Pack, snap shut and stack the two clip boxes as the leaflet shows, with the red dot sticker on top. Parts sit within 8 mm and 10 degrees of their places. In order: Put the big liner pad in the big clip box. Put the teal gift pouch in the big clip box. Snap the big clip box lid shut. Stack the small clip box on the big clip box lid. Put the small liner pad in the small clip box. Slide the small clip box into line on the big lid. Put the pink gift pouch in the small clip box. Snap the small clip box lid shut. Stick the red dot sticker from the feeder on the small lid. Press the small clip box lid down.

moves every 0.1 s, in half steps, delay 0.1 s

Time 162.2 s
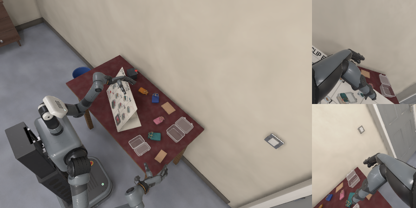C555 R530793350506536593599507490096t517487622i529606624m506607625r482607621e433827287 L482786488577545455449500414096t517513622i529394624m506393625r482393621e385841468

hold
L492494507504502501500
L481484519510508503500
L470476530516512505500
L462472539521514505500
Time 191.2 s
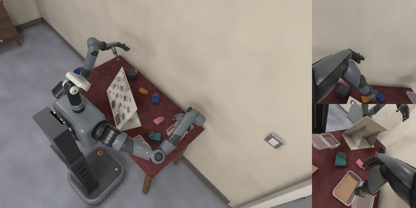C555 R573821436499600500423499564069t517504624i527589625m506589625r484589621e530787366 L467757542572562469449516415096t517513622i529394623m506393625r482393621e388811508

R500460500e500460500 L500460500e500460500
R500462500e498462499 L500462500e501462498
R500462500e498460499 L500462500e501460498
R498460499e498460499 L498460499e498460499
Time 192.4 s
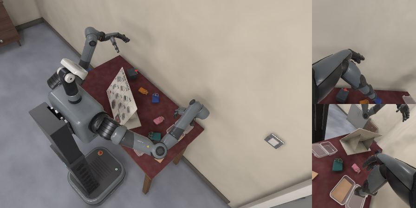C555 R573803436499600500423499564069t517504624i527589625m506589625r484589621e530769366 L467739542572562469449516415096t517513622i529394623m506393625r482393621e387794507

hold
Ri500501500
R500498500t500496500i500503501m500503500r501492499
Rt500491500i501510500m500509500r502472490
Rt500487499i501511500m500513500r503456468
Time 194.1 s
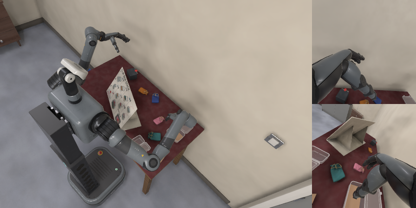C555 R555824434490599498457498590082t517497624i528596625m506596625r487541567e517780347 L467739542572562469449516415096t517513622i529394623m506393625r482393621e387794507

R423586490497548515500
R427584491498548513500m500499500r500500498
R434580489499544512500t500499500r500501500
R446566490498536509500t500501500i500499500m500499500r500501499
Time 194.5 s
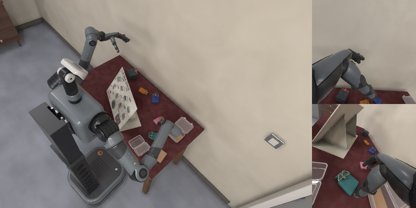C555 R539842432479598501492497600080t517498624i528595625m506595625r487540566e502787336 L467739542572562469449516415096t517513622i529394623m506393625r482393621e387794507

R463548493498526506500r500500499
R481526496499514504500r500500498
R491510498i500501500m500501500r500500501
Rr500500502
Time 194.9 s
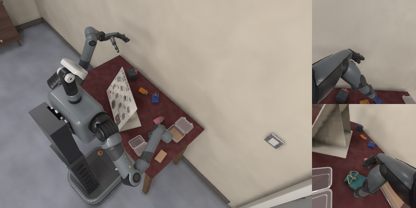C555 R533848431476597503505498600079t517499624i528594625m506594625r487541565e496789333 L466739542572562469449516415096t517513622i529394623m506393625r482393621e387794507

hold
hold
R502510504500502500500
R506528509
R507542508500502500500
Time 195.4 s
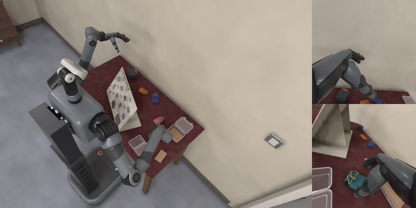C555 R533850431476597503506498600079t517499624i528595625m506595625r487541567e496791335 L466739542572562469449516415096t517513622i529394623m506393625r482393621e387794507

R503548502
R500544500
R498536499
R500520500
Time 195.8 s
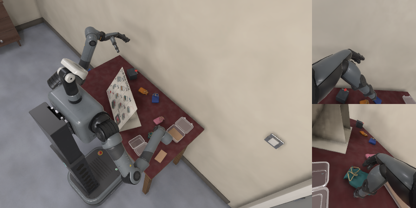C555 R534860432476597503506498600079t517499624i528595625m506595625r487541567e495794337 L467739542572562469449516415096t517513622i529394623m506393625r482393621e387794507

R500508500
hold
hold
Rt499498500
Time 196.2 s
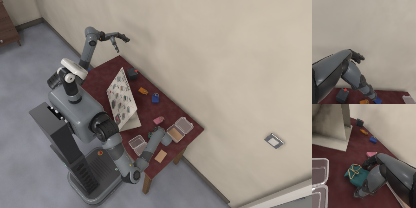C555 R534862432476597503506498600080t517498624i528595625m506595625r487541567e495794338 L467739542572562469449516415096t517513622i529394623m506393625r482393621e387794507

Rt499504500i500495500m500494500
Rt500510500i499489500m500489500
Ri499489500m500488500
Rt500508500i499489500m500488500
Rt500509500i499489500m500488500
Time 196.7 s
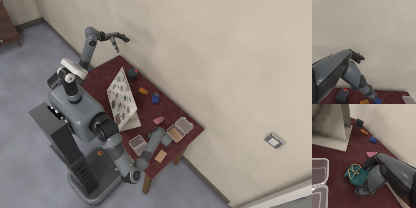C555 R534862432476597503506498600057t517508624i527582625m506582625r487541567e495794338 L467739542572562469449516415096t517513622i529394623m506393625r482393621e387794507

Rt500509500i499489500m500493500
Rt500508500i499494500m500494500
Rt500509499i500496499
Rt500501499i500496499m500496499
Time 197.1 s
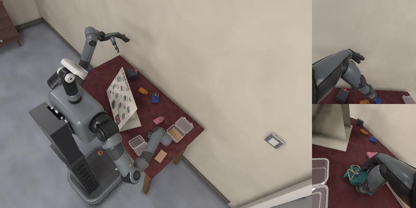C555 R534861432476597503506498600040t517517624i526573625m506574625r487541567e495794338 L466739542572562469449516415096t517513622i529394623m506393625r482393621e387794507

R500502500t500502499i500495499m500496499r500500498
Ri500495500m500496499r500500497
Rt500503500r500500497
Rt500503500m500497500r500500497
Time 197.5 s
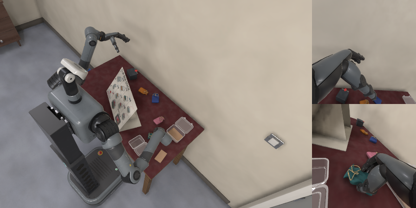C555 R534862432476597503506498600036t517517623i526569625m506571624r487541563e495794338 L466739542572562469449516415096t517513622i529394623m506393625r482393621e387794507

R498500499t500504500i500497500m500497500
Rm500497500
R500502500t500504499i500497499m500497499
Rm500497499
Rt500503500i500498500
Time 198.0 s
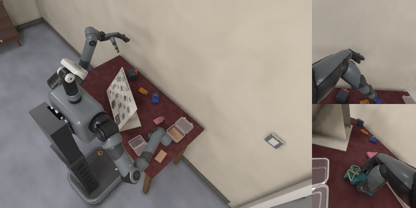C555 R534862432476597503506498600032t517519623i525567624m506568624r487541562e495794338 L466739542572562469449516415096t517513622i529394623m506393625r482393621e387794507

Rt500501500r500500501
Rm500499500
R498502499r500500502
hold
hold
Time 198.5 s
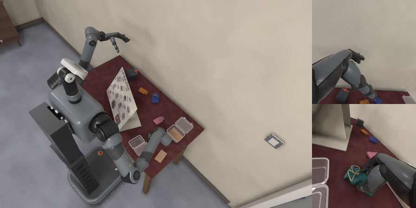C555 R534862432476597503506498600032t517519623i525566625m506568624r487541564e495794338 L466739542572562469449516415096t517513622i529394623m506393625r482393621e387794507

R500500500r500500501
hold
Rr500500501
Rt500501500
hold
R500502500
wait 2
R498478499r500500501
R498458499
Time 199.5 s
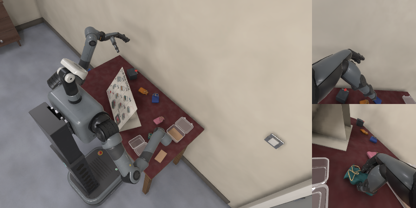C555 R534862432476597503506498600032t517518623i525566625m506568624r487541565e495794338 L466739542572562469449516415096t517513622i529394623m506393625r482393621e387794507

R500454500
R500460500
R500476500
hold
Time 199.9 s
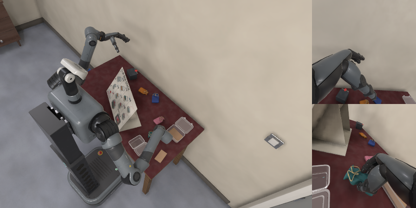C555 R534853432476597503506498600032t517518623i525566625m506568624r487541566e496791335 L466739542572562469449516415096t517513622i529394623m506393625r482393621e387794507

hold
hold
Re520476493
R499500502e543448485
Re553432485
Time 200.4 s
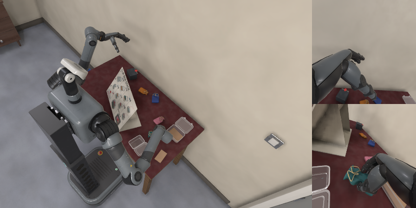C555 R534853432476597503506499600032t517518623i525566625m506568624r487541566e501786333 L466739542572562469449516415096t517513622i529394623m506393625r482393621e387794507

R500500500500500500500e553430492
R500498500e551430498
R499498502e548432506
Re544434510
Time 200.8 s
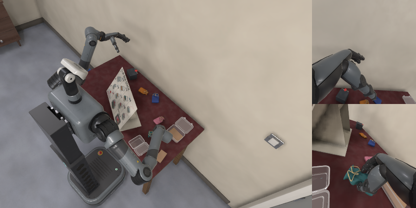C555 R534853432476597503506499600032t517518623i525566625m506568624r487541566e512771333 L467739542572562469449516415096t517513622i529394623m506393625r482393621e387794507

Re541438515
Re537442520
Re532448521
Re521464515
